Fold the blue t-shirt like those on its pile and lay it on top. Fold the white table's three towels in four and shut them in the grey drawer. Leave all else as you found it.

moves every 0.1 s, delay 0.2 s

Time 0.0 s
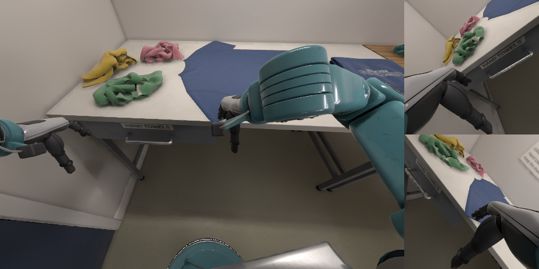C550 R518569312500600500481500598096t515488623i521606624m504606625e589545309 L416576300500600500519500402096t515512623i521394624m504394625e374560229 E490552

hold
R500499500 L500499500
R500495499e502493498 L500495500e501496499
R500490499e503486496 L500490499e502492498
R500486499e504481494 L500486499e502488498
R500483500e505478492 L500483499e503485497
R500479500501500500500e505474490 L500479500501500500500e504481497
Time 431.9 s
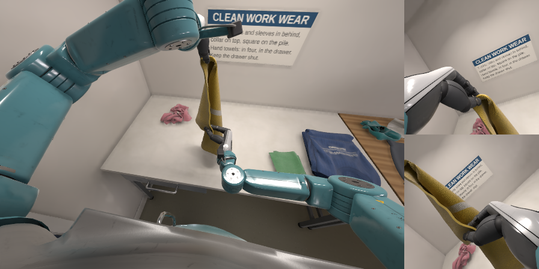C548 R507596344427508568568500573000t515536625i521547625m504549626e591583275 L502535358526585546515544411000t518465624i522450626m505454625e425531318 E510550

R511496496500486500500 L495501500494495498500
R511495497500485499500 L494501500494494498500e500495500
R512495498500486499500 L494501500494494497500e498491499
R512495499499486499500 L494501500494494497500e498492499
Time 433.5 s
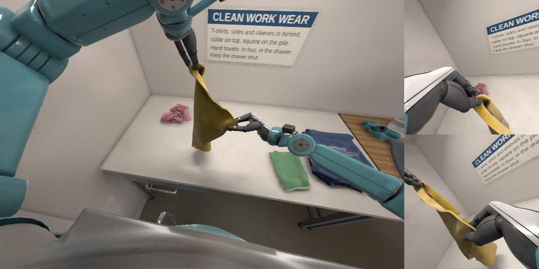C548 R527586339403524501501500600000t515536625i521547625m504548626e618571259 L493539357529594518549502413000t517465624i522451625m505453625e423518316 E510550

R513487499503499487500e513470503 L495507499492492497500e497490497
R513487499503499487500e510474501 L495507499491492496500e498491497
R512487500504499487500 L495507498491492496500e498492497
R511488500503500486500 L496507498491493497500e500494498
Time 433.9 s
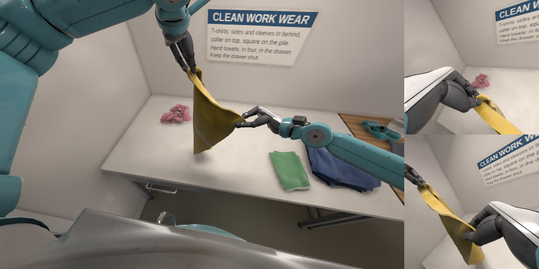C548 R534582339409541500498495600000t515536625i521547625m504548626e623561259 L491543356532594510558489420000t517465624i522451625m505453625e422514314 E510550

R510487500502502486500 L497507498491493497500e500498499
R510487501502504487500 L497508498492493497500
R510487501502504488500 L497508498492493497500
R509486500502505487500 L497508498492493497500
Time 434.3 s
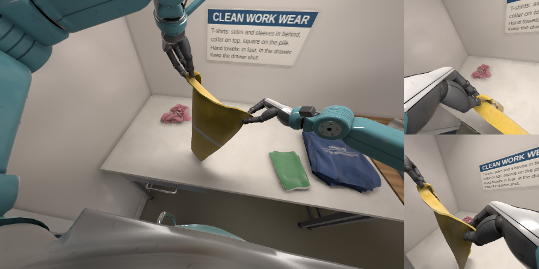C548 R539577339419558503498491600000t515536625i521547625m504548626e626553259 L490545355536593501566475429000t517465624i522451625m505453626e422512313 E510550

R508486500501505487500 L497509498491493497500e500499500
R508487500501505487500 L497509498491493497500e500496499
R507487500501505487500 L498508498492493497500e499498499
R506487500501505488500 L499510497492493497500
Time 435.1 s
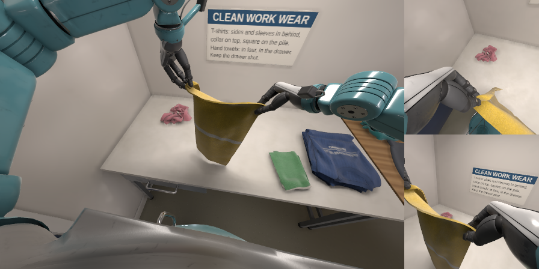C548 R547567340447583516509486599000t515537625i521547625m504548626e627544262 L488553352546588488575454452000t516465624i522451625m505452626e421514314 E510550

R504486500498505487500 L500510497492493497500
R503487500498505488500 L501509497492494497500
R503490500499504491500 L501508498494495497500
R502494499499502494500 L501505499496497498500
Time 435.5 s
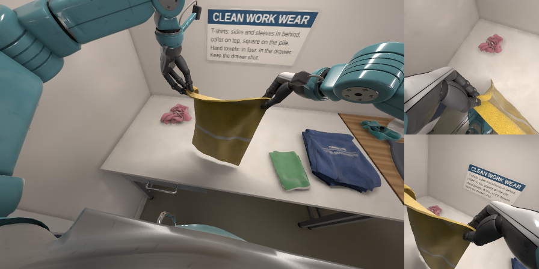C548 R549561340465592518514486598000t515537625i521547625m504548626e624538267 L488557351552584482577446467000t516465624i522451625m505452626e422517315 E510550

R501497499e499494502 L500502499
Re500495500
hold
L500500500
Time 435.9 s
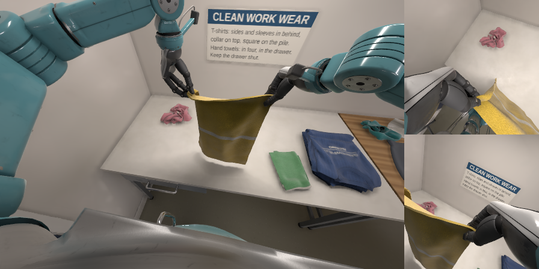C548 R550559340472594518516486598000t515537625i521547625m504548626e622534270 L489559350554582480577442473000t516465624i522451625m505452626e422519316 E510550

hold
hold
hold
hold
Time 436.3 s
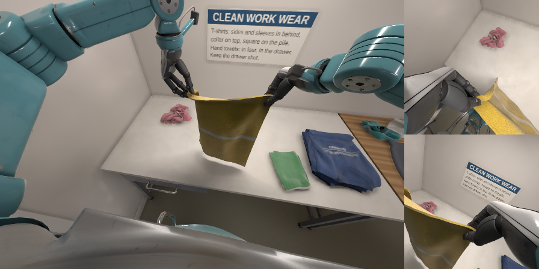C548 R550559340472594518516486598000t515537625i521547625m504548626e622534270 L489559350554582480577442472000t516465624i522451625m505452626e422519316 E510550

hold
hold
hold
hold
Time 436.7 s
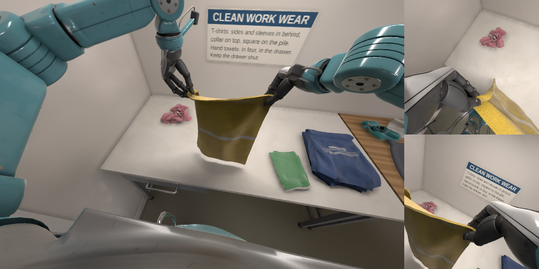C548 R550559340472594518516486598000t515537625i521547625m504548626e622534270 L489559350554582480577442472000t516465624i522451625m505452626e422519316 E510550

hold
hold
hold
hold
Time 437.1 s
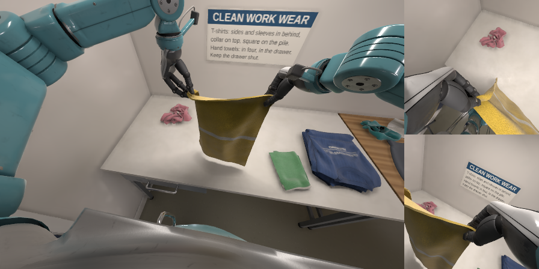C548 R550559340472594518516486598000t515537625i521547625m504548626e622534270 L489559350554582480577442472000t516465624i522451625m505452626e421519316 E510550

hold
hold
hold
hold
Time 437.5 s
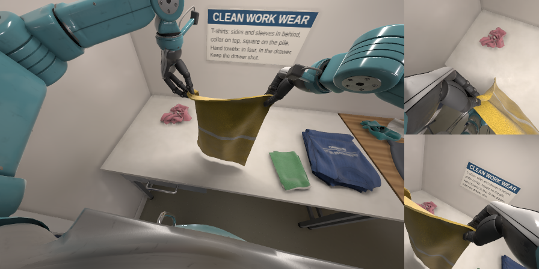C548 R550559340472594518516486598000t515537625i521547625m504548626e622534270 L489559350554582480577442472000t516465624i522451625m505452626e421519315 E510550

hold
hold
hold
hold
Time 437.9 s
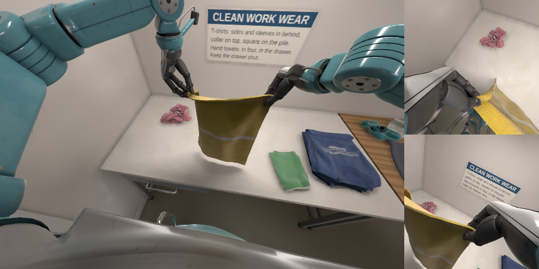C548 R550559340472594518516486598000t515537625i521547625m504548626e622534270 L489559350554582480577442472000t516465624i522451625m505452626e421519315 E510550

hold
hold
hold
hold
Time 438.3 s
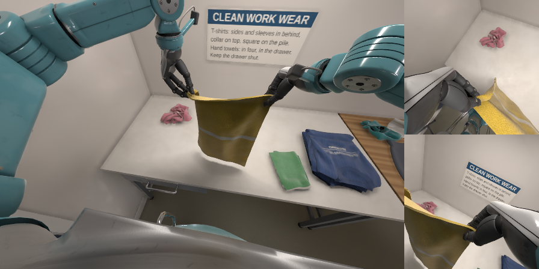C548 R550559340472594518516486598000t515537625i521547625m504548626e622534270 L489559350554582480577442472000t516465624i522451625m505452626e421519315 E510550

hold
hold
R500500494499501499500 L501502495499500501500
R501501488497501498500 L501504488497500501500
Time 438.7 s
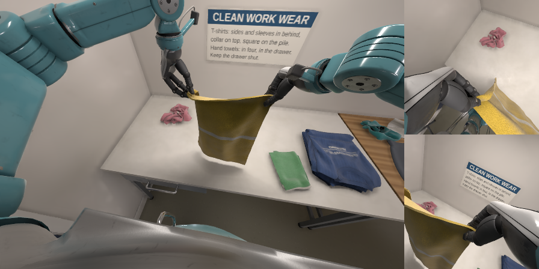C548 R550559340472594518516486598000t515537625i521547625m504548626e622534270 L489559350554582480577442472000t516465624i522451625m505452626e421519315 E510550

R501502482495500497500 L501506481496501501500
R500502478494500496500 L501509478495501502500t504463481e498497499
R499504477493501495500 L500511477494501502500e498493498
R498506478493501496500 L499513478494501502500
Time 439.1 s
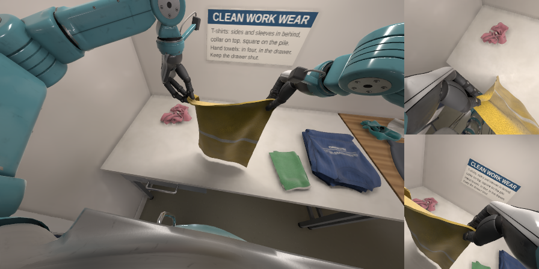C548 R551560334475596513516491598000t515537625i521547625m504548626e622533269 L489561344553582476577442474000t516465624i522451625m505452626e421520315 E510550

R497508478494500498500 L497516478495501501500
R497510480 L496519479496500501500
R497513486498500500500 L497519486498499500500
R499514496 L499519496499498500500
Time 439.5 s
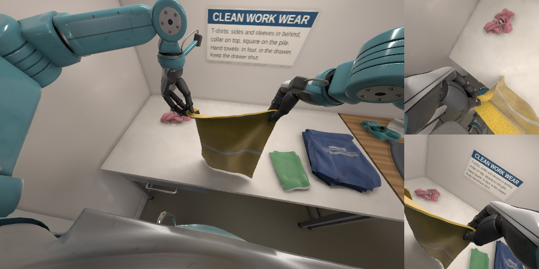C548 R550562324479598506517498599000t515537625i521547625m504548626e623531269 L489567334551581470579442478000t516465624i522451625m505452626e419519315 E510550

R502516509 L502518509500498500500
R504518520501500499500 L504518520501499500500
R505518524502500499500 L504517524502500500500
R504517523502500500500e499507502 L504516524503500501500
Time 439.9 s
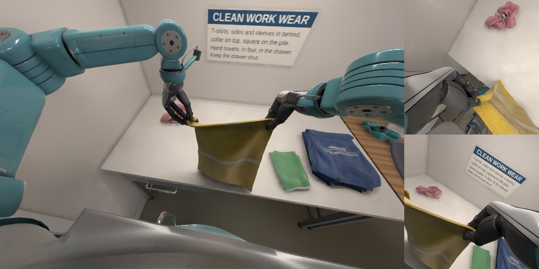C548 R550568323480598505517499599000t515537625i521547625m504548626e623534269 L489574333551581470579442480000t516465624i522451625m505452626e418523315 E510550

R504516522502500500500 L504515522504500501500
R504515522503500500500 L504515521504501502500
R504516522 L504515521503501502500
R504516522502500499500 L504514522503501502500
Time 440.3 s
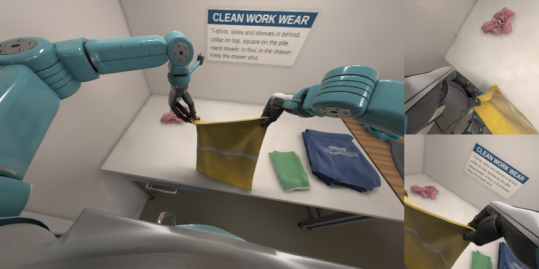C548 R552576334480598507517496599000t515537625i521547625m504548626e622538271 L490583345550582473580444477000t516465624i522451625m505452626e422527317 E510550

R504516521502500499500 L504515522504501502500
R504515521502500500500 L504515521504501502500
R504515521502500500500 L504514521504501502500
R505517520502500500500 L504515521504502502500
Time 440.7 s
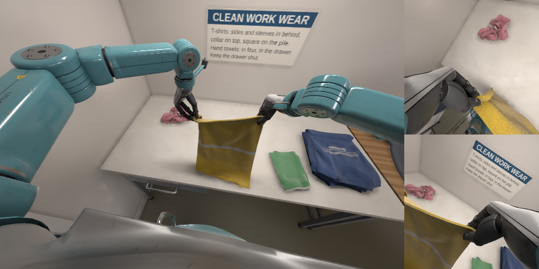C548 R553583344481598510516493598000t515537625i521547625m504548626e620542273 L492589354547585476581448473000t516465624i522451625m505452626e429530319 E510550

R504517520502500500500 L505515521504503503500
R504517520502500500500 L504516520504504504500
R504517520503500499500e494505506 L504516519504504504500
R504518519 L504516519504504504500
